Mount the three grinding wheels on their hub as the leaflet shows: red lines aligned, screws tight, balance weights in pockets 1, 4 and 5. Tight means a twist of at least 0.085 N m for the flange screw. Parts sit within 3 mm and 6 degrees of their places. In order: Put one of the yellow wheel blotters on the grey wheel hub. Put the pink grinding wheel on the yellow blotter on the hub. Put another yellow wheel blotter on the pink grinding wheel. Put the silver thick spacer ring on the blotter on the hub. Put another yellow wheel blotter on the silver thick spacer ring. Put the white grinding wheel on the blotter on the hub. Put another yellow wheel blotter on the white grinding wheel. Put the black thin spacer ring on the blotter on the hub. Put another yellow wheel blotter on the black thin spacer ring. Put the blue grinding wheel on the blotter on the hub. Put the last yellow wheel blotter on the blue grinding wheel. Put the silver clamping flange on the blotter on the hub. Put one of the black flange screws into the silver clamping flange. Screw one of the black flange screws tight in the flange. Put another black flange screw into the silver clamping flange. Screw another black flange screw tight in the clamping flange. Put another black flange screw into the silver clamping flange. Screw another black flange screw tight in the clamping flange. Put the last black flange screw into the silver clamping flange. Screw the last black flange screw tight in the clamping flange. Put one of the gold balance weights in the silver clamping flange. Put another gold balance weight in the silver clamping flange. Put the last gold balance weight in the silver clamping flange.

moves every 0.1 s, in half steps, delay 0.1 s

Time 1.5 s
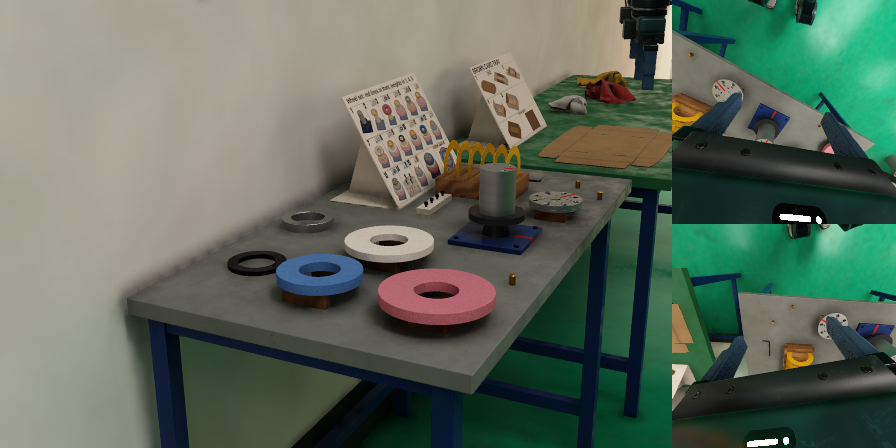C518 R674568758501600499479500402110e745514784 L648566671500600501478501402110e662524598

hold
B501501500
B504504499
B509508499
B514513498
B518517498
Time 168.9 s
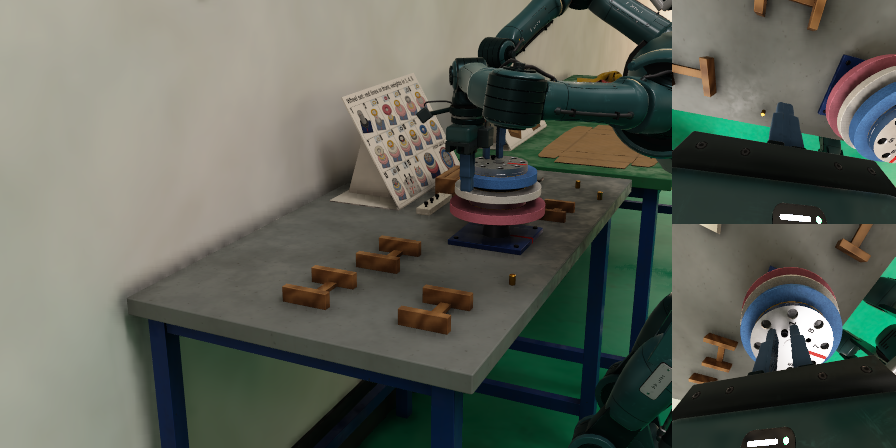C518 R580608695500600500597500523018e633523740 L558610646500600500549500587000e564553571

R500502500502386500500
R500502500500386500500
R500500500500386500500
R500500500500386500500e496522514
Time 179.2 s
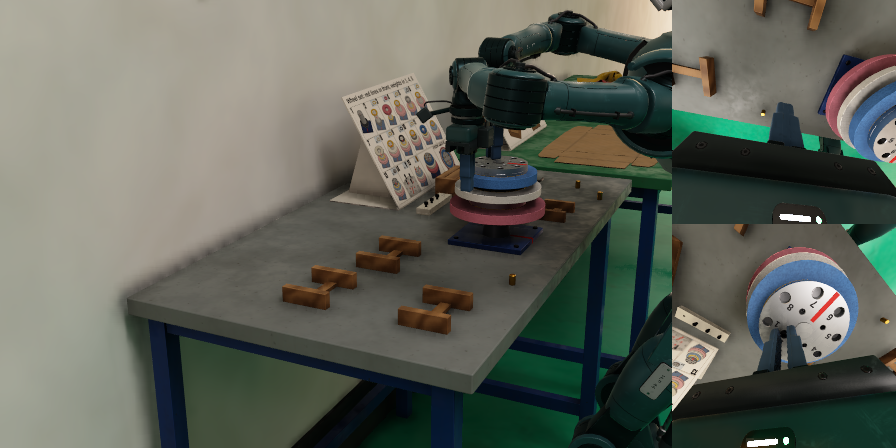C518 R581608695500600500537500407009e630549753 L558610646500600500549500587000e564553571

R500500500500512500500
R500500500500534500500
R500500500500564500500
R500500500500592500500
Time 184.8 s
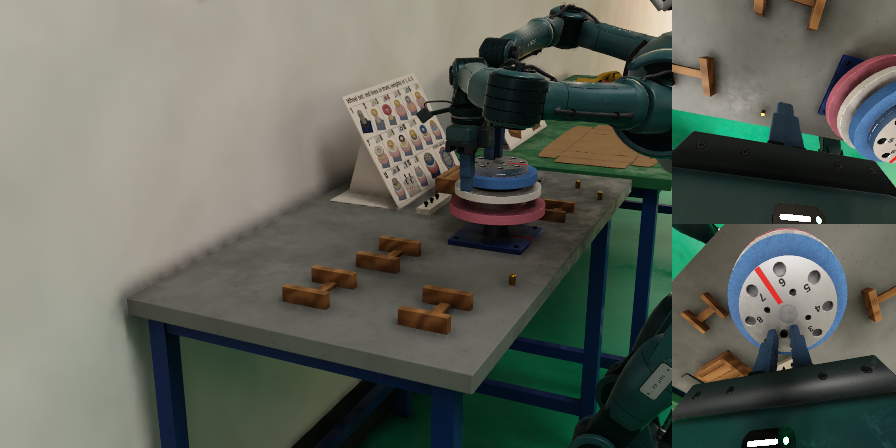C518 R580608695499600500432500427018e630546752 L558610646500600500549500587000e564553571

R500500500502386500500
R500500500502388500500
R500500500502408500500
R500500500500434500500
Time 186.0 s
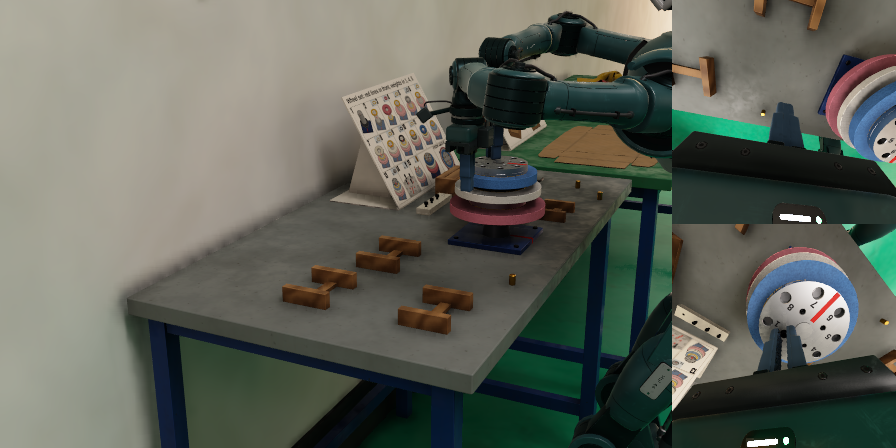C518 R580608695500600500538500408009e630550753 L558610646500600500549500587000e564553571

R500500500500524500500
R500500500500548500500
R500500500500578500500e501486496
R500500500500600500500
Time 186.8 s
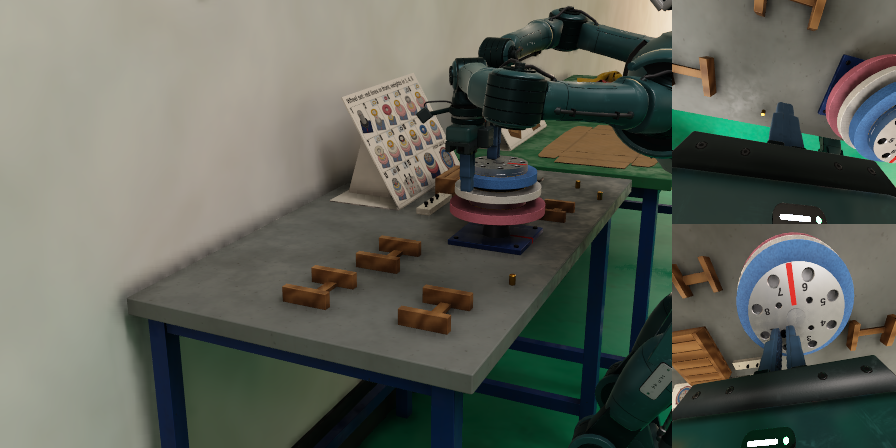C518 R580608695500600500448500414008e630547752 L558610646500600500549500587000e564553571

R500500500500614500500
R500500500500614500500
R500500500500616502500
R500500500500616502500e504480497
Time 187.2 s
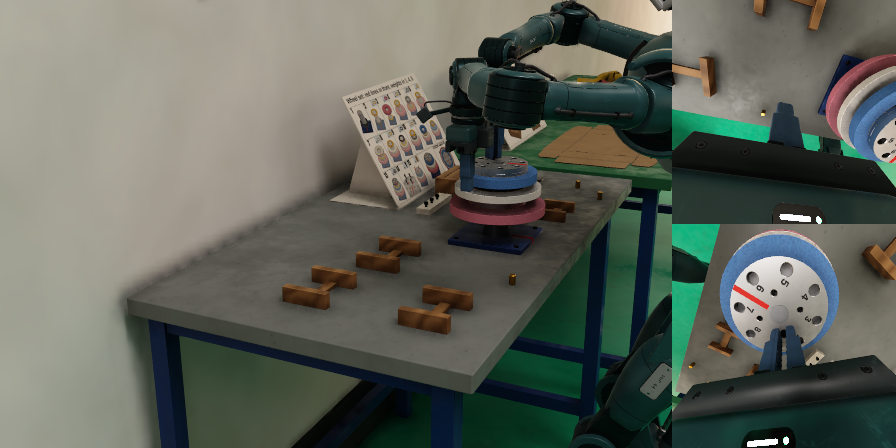C518 R580608695500600500402500480008e630543751 L558610646500600500549500587000e564553571

R500500500498614500500
R500500500498614500500e503476492
R500500500500614500500
R500500500500614500500
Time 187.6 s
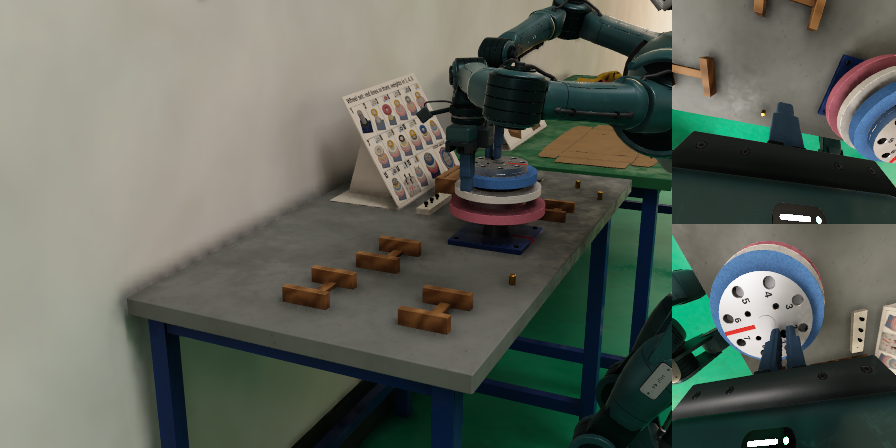C518 R580608695500600500419500559008e631539750 L558610646500600500549500587000e564553571

R500500500500614500500
R500500500500614500500
R500500500498616500500e506472487
R500498498498616502500
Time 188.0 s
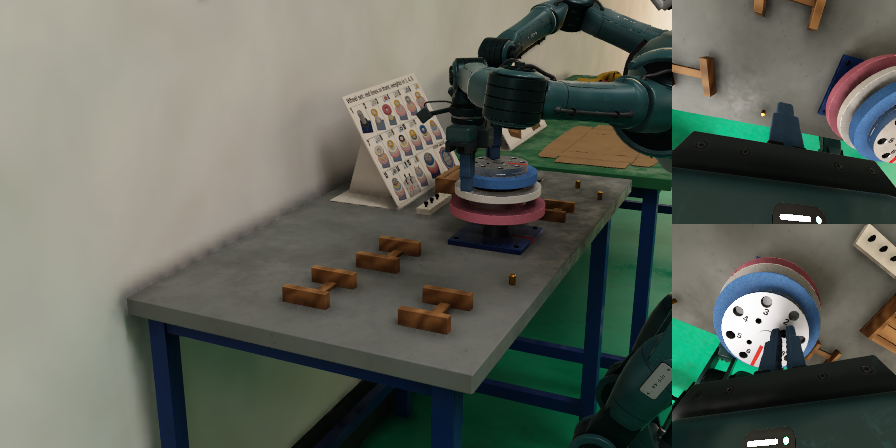C518 R580608695500600500489500599008e631535748 L558610646500600500549500587000e564553571

R500498498500614500500
R500498498500614500500
R500498498498614500500
R500498498498614500500
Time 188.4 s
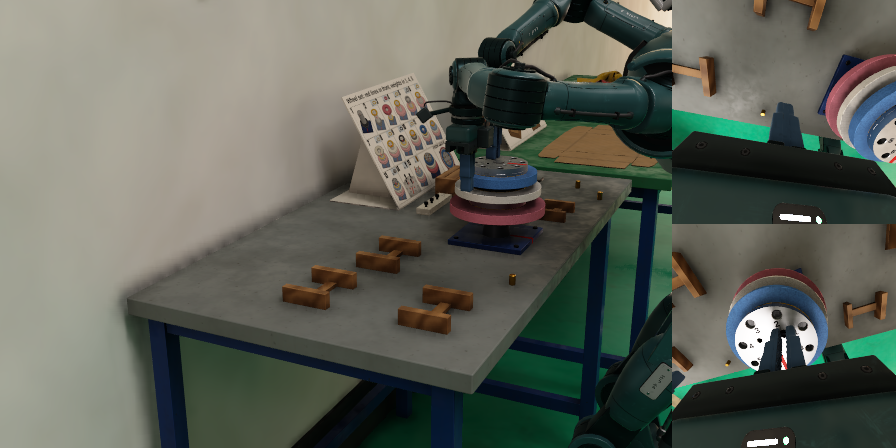C518 R580608695500600500566500575008e632529745 L558610646500600500549500587000e564553571

R500498498498614500500
R500498498500612500500
R500498498500592500500e505470474
R500498498500566500500
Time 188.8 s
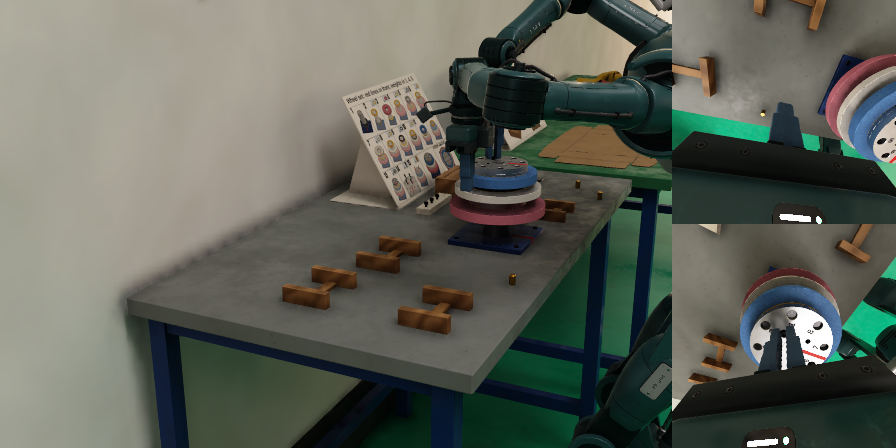C518 R580608695500600500600500503008e633524741 L558610646500600500549500587000e564553571

R500498498500536500500
hold
hold
hold
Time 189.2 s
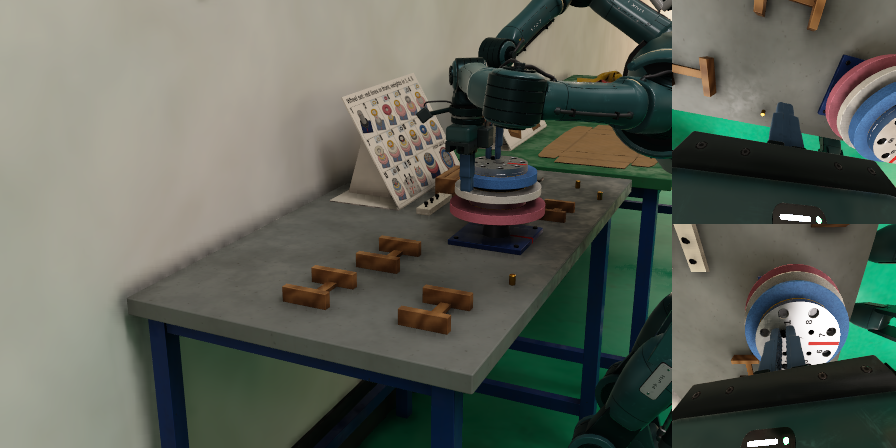C518 R581608695500600501596500472008e634520738 L558610646500600500549500587000e564553571

R500498498500476500510
R500498498500450500509
R500500500500420500500
R500500502500398500500
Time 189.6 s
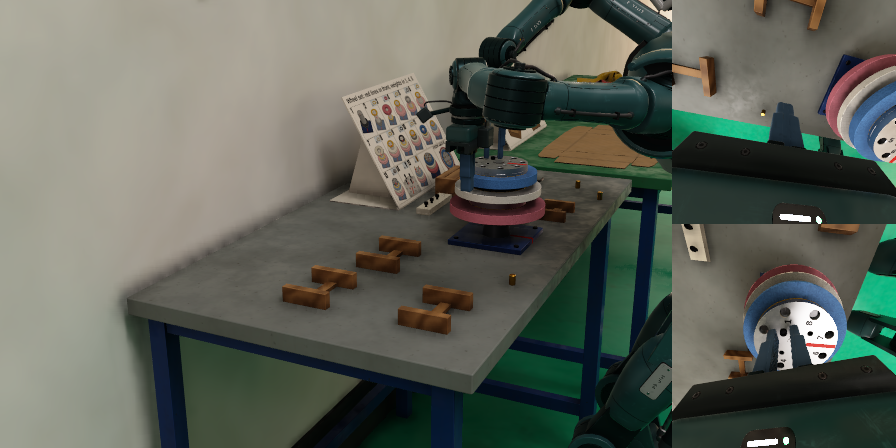C518 R581608695500600501599500488017e633522739 L558610646500600500549500587000e564553571

R500502502500388500500
R500500500502386500500
R500500500502386500500
R500500500500384500500
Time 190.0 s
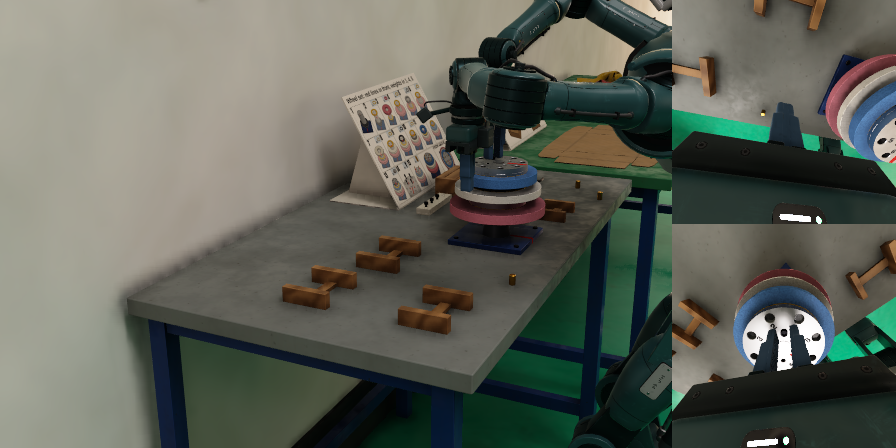C518 R580608695500600500580500560017e632528744 L558610646500600500549500587000e564553571

R500502500500386500500e496524514
R500502500502386500500
R500500500502386500500
R500500500502384498500
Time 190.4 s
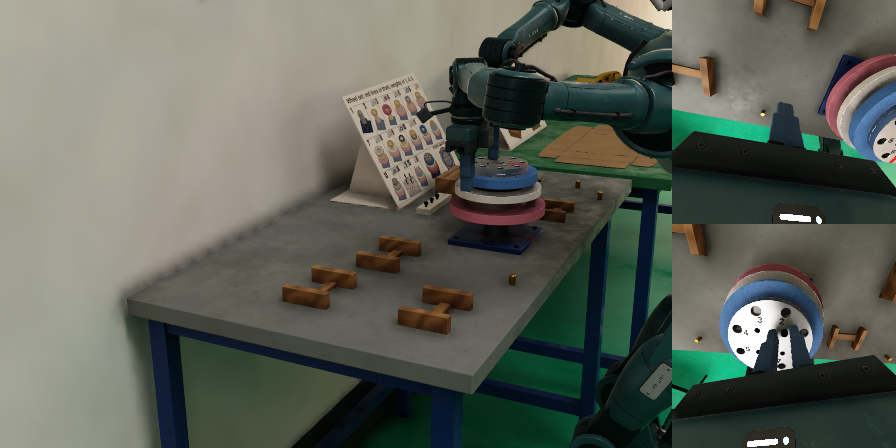C518 R580608695500600500509500600017e632533747 L558610646500600500549500587000e564553571

R500500502500384500500
R500500500500386500500
R502500500500386500500e497514506
R500500500502386500500
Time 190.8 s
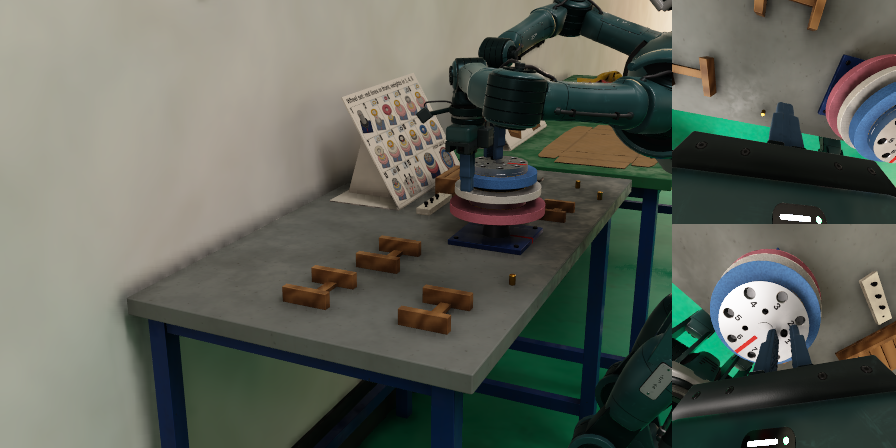C518 R580608695500600500433500574017e631539750 L558610646500600500549500587000e564553571

R500500500502386500500
R500502500502384500500
R500500500500384498500
R500500500500386498500
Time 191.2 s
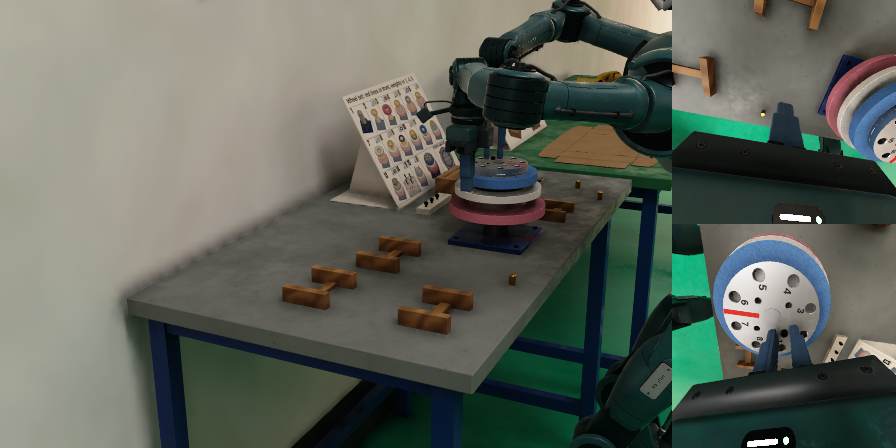C518 R580608695500600500400500500017e630542751 L558610646500600500549500587000e564553571

R500500500500386500500
R500500500502386500500e498512502
R500500500502384500500
R500500500502384500500
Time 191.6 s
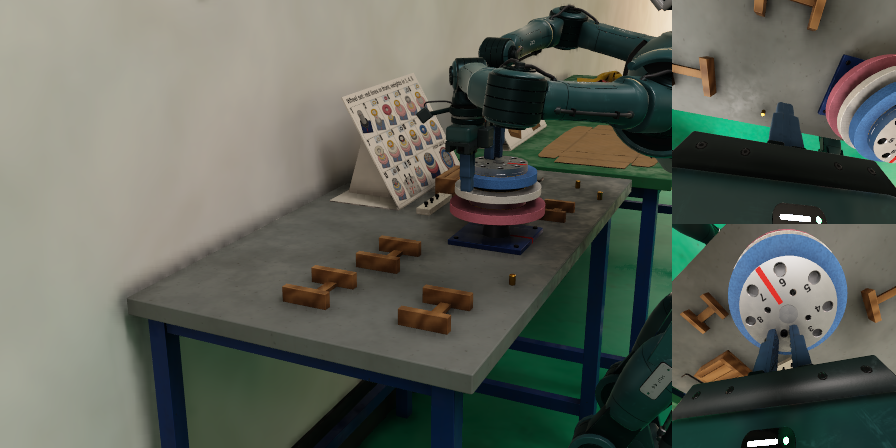C518 R581608695500600500432500427017e630546752 L558610646500600500549500587000e564553571

R500500500500386500500
R500502500500390498500e500508502
R500500500502408498500
R500500500502432500500
